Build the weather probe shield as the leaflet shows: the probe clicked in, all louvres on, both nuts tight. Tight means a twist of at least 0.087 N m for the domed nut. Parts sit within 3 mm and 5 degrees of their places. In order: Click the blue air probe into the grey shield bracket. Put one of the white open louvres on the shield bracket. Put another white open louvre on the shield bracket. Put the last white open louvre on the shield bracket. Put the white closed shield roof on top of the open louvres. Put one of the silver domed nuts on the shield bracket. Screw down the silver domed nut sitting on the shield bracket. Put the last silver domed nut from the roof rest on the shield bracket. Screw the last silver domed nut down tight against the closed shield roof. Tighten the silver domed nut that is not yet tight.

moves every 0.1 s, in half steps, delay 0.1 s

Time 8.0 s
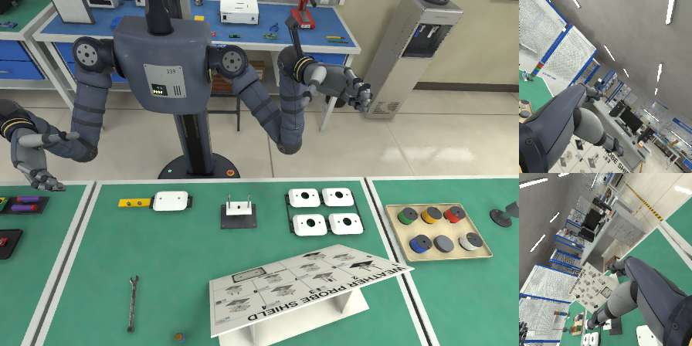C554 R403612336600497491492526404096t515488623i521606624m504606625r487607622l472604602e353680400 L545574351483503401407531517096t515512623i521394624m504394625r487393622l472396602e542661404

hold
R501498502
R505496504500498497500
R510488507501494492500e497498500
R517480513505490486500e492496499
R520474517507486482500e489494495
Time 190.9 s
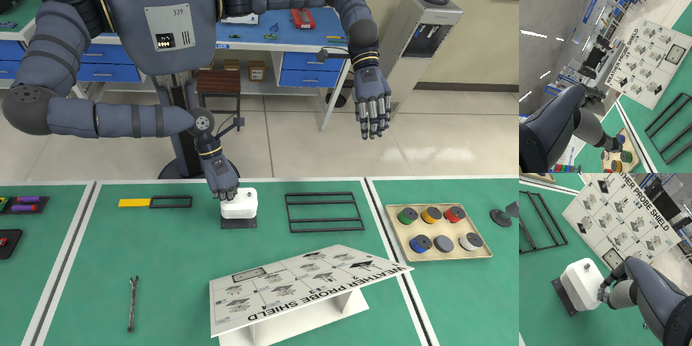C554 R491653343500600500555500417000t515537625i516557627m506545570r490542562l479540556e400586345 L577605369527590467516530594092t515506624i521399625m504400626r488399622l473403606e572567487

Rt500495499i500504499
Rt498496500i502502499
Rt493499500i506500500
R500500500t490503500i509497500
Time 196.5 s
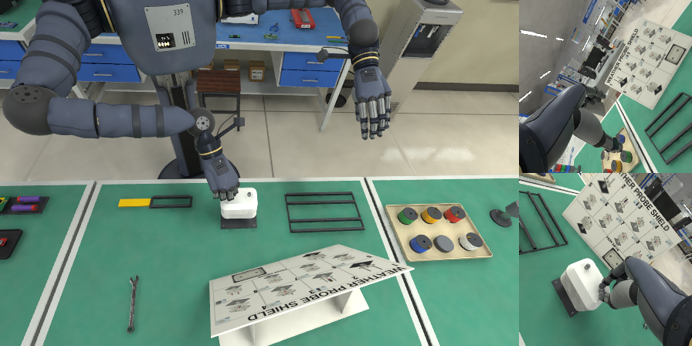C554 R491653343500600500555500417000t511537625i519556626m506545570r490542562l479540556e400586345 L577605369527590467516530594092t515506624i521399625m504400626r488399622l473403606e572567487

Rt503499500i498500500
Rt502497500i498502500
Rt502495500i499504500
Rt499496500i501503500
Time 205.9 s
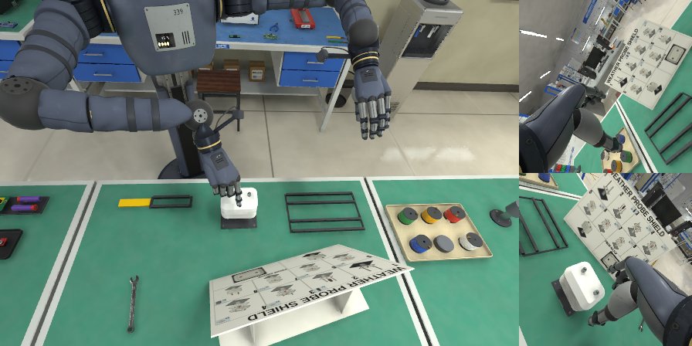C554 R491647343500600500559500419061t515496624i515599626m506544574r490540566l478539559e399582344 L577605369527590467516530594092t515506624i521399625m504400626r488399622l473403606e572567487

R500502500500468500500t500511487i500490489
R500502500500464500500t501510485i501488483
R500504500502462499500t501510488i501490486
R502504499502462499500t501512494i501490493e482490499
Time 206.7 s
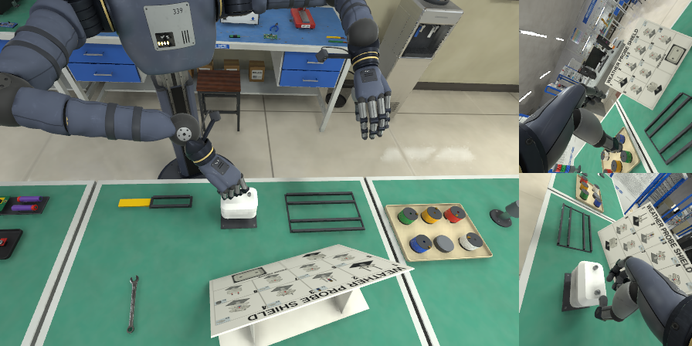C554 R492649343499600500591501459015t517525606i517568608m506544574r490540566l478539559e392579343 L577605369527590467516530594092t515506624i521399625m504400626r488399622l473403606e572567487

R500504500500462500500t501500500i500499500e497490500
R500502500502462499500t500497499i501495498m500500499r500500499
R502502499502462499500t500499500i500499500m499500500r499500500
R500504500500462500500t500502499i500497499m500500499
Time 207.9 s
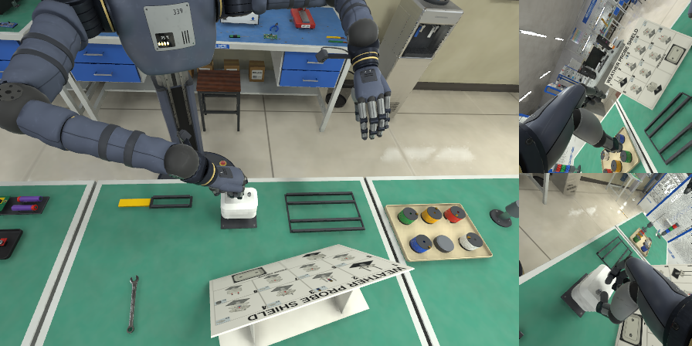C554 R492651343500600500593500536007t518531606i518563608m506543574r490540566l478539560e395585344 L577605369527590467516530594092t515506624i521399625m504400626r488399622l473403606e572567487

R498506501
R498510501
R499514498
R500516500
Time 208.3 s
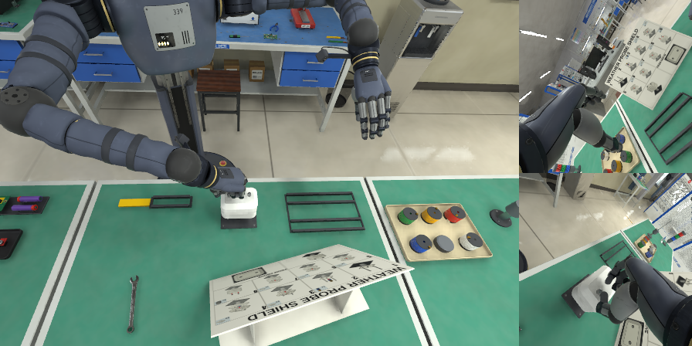C554 R492652343500600500590500543007t518531606i518563608m506543574r490540566l478539560e396587344 L577605369527590467516530594092t515506624i521399625m504400626r488399622l473403606e572567487

R500514500
R500514500
R500512500
R500510500
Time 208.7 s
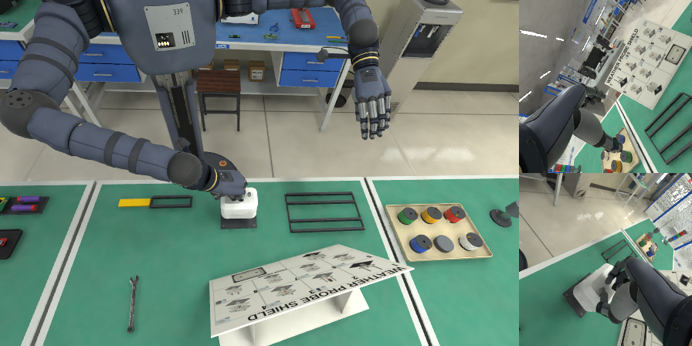C554 R492655343500600500590500543007t518531606i518563608m506543574r490540566l478539560e396589345 L577605369527590467516530594092t515506624i521399625m504400626r488399622l473403606e572567487

R500506500
R500504500t500504500i501496500
Rt500505500i501495500
hold
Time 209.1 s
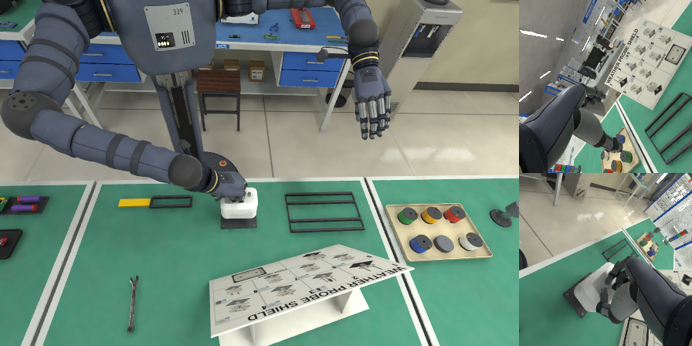C554 R492657343500600500590500543006t518532606i518562608m506543574r490540566l478539560e397590345 L577605369527590467516530594092t515506624i521399625m504400626r488399622l473403606e572567487

Rt500498500i500495500
R500500500i500495500
Ri500495500
Rt500505497i501496497m500500499r500500499l501500499
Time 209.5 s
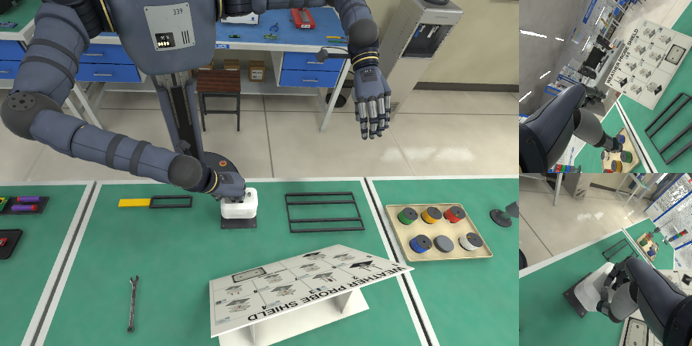C554 R492657343500600500590500543003t518532607i519556608m506543574r490540566l478539560e397590345 L577605369527590467516530594092t515506624i521399625m504400626r488399622l473403606e572567487

Rt501512494i502491493m500500497r500500497l501500497
Rt502516491i503487490m500500497
Rt502515492i503487491m500500497r500500497l501500497
Rt501516492i503485490m500500497r500500497l501500498
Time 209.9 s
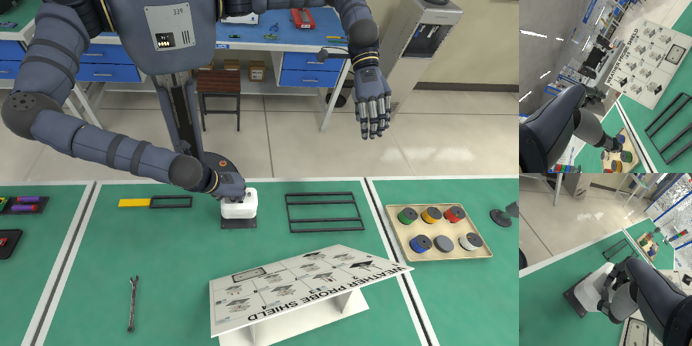C554 R492657343500600500590500543000t518534606i519555607m506543572r490540564l479539557e397590345 L577605369527590467516530594092t515506624i521399625m504400626r488399622l473403606e572567487

Rm500500497r500500497l500500498
Rm500500497r500500497l500500498
R500500500500502500500
R500500500500514500500m500500497r500501497l500501498
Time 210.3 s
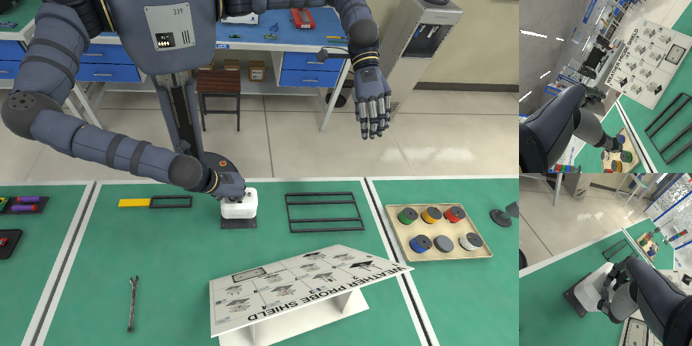C554 R492657343500600500590500543000t518535606i519555608m506543568r490540560l479539554e397590345 L577605369527590467516530594092t515506624i521399625m504400626r488399622l473403606e572567487

R500500500500530500500
R500500500500538500500t502515491m500500497l500501498e484472495
R499500498500540500500m500501498r499501499
R497500500500540500500
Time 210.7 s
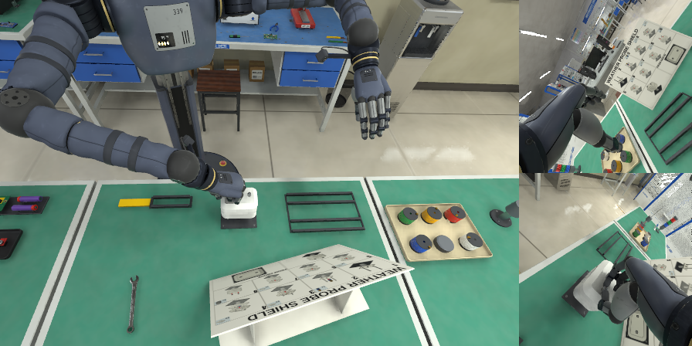C554 R492657343500600500597500526000t517535606i519555608m506543565r491540557l479540552e394587344 L577605369527590467516530594092t515506624i521399625m504400626r488399622l473403606e572567487

R497500500500540500500
R498500501500540500500m500501499r500501499l500501499
R498500501500540500500
R498500501500540500500
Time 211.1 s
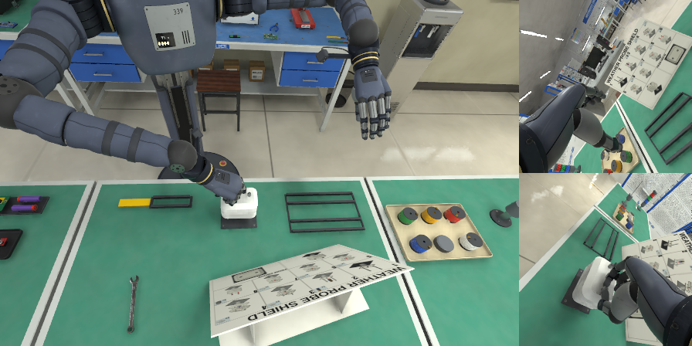C554 R492657342500600500600500500000t517535606i519555608m506544563r490541557l478541552e393581344 L577605369527590467516530594092t515506624i521399625m504400626r488399622l473403606e572567487

R498502501501540502500e500500500
R498500501501540502500
R498500501500540500500
R498500501500540500500
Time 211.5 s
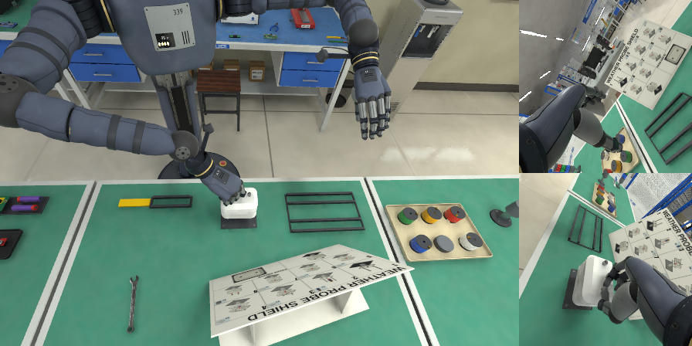C554 R492657342500600500596500471000t517535606i519555608m506545563r490542556l478542551e393581343 L577605369527590467516530594092t515506624i521399625m504400626r488399622l473403606e572567487

R498500501500540500500
R498500501500540500500
R498500501500540500500e517510503
R498500501500540500500
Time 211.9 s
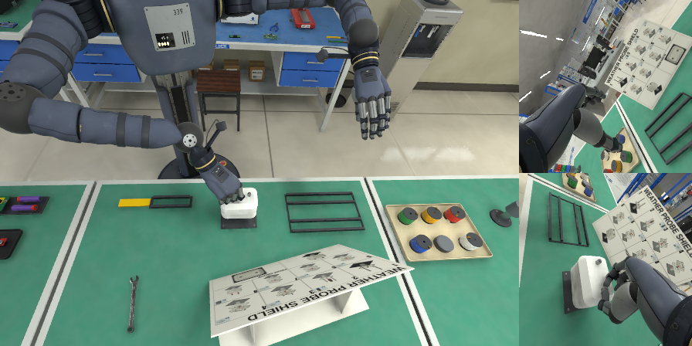C554 R492657342500600500581500442000t517535606i519555608m506545563r490542556l478542551e395585344 L577605369527590467516530594092t515506624i521399625m504400626r488399622l473403606e572567487

R498500501501540502500
R498500501501540502500
R498500501500538500500
R498500501500524500500
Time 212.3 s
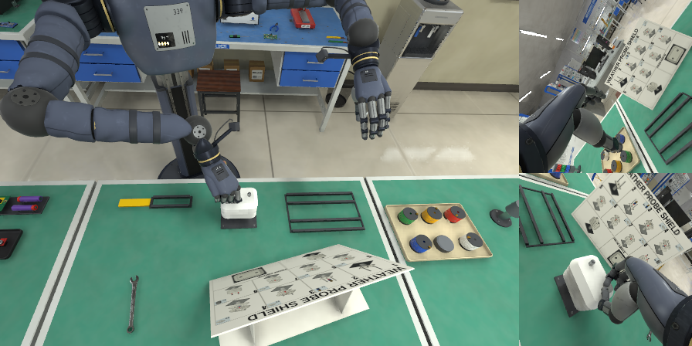C554 R491657342500600500564500423000t517535606i519555608m506545563r490542556l478542551e399588345 L577605369527590467516530594092t515506624i521399625m504400626r488399622l473403606e572567487

hold
hold
Rt503512494i502488493r500501500
Rt501504498i500496498
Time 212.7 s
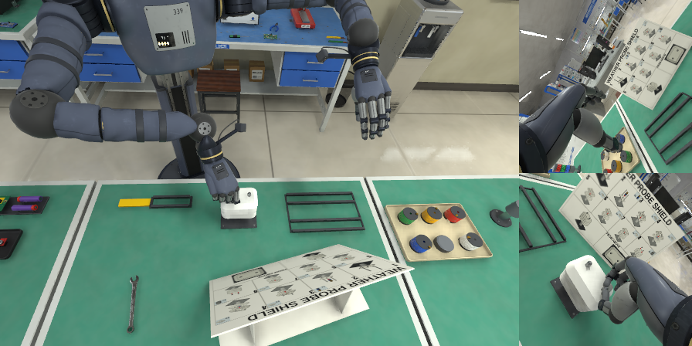C554 R491657342500600500552500415000t517535606i519555608m506545563r490542556l478542551e401589345 L577605369527590467516530594092t515506624i521399625m504400626r488399622l473403606e572567487

Rt500499500i500501500r500499500
Rt500497501i500502500r500499500
Rt500496501i500503500
Rt500495500i500504500
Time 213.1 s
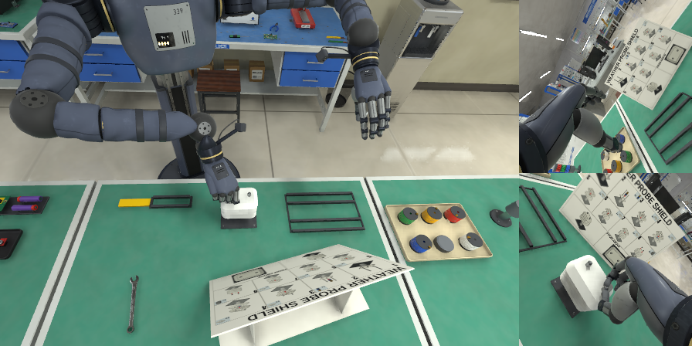C554 R491657342500600500552500415003t516534606i519557608m506545563r490542556l478542551e401589345 L577605369527590467516530594092t515506624i521399625m504400626r488399622l473403606e572567487

Rt501498499i500506499m500499505r500500503l500499503
Rt501500500m500498507r500499503
Rt501501500i499502500m500498507r500499507l501498506
Rm500500506l501499503
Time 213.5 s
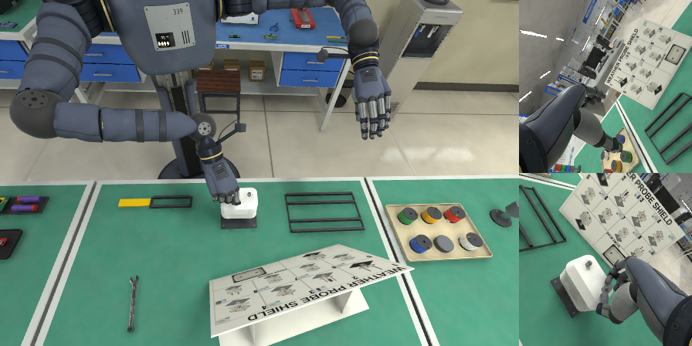C554 R491657342500600500552500415008t517530606i519563607m506544567r490541558l478541553e401589345 L577605369527590467516530594092t515506624i521399625m504400626r488399622l473403606e572567487

R500500500500494500500m500500504
R500500500500472500500r500500502l500500502e484484495
R500500500500446500500m500500502r500500502
R502498499500434500500r500500502
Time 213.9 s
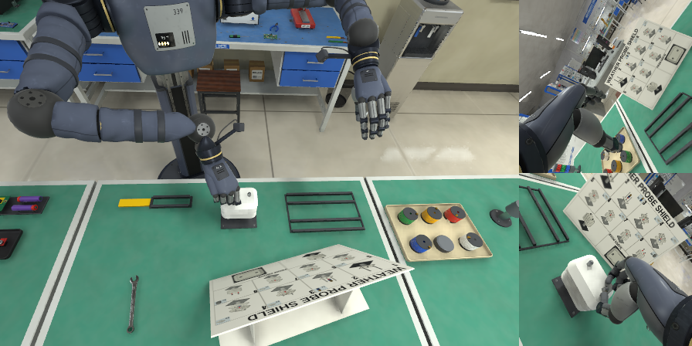C554 R491657342500600500559500419008t517530606i518563608m506543573r490540564l479539557e400588345 L577605369527590467516530594092t515506624i521399625m504400626r488399622l473403606e572567487

R500500500500430500500l500500502
R500500500500430500500e479468495
R502500499502436499500t500504500i500496500
R503498498500460497500t500505500i501495500
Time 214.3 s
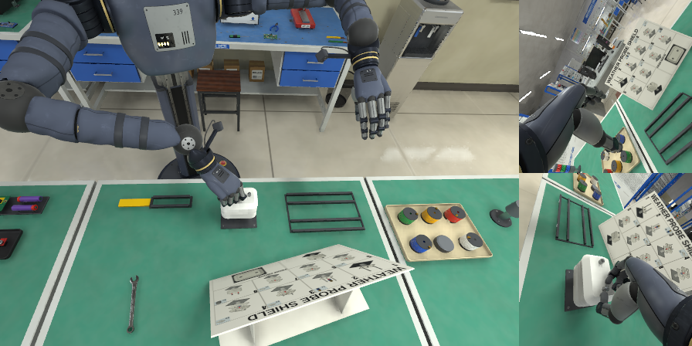C554 R491658343499600500591501458008t517530606i518563608m506543574r490540566l478539559e394583344 L577604369527590467516530594092t515506624i521399625m504400626r488399622l473403606e572567487

Ri501495500
Rt500498500i501495500
Ri500495500
R500500500i500495499
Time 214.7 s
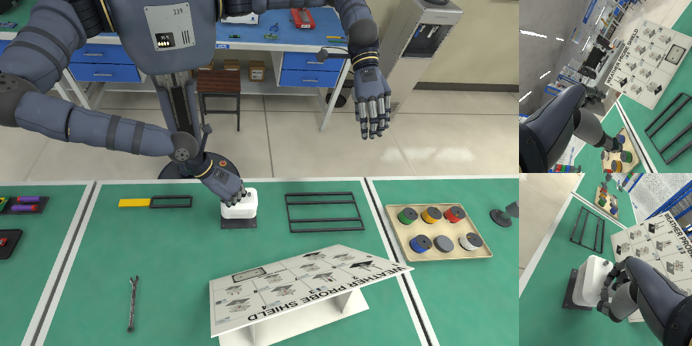C554 R492657342500600500597500475003t517533607i519557608m506543574r490540566l478539560e393580343 L577605369527590467516530594092t515506624i521399625m504400626r488399622l473403606e572567487

Rt500503498i500497498
Rt501508497i501495496m500500497r500500497l501500498
Rt501508497i501494496
Rt501507497i502492496m500500497r500500497l501500497
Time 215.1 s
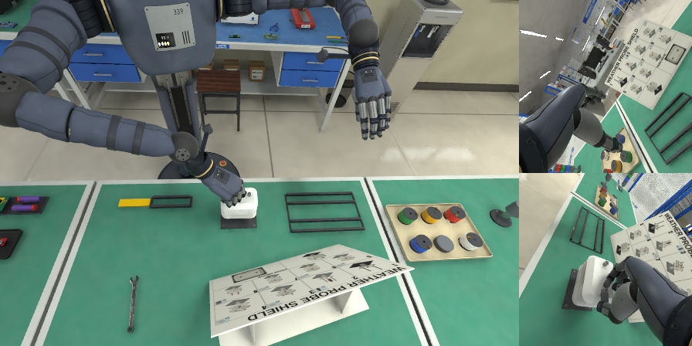C554 R492657342500600500597500475002t517532606i519555608m506543574r490540566l478539559e393580343 L577605369527590467516530594092t515506624i521399625m504400626r488399622l473403606e572567487

Rm500500497r500500497
Rm500500497r500500497l501500498
Rm500500497r500500497l500500498
Rt500508496i500490494m500500497r500500497l500500498
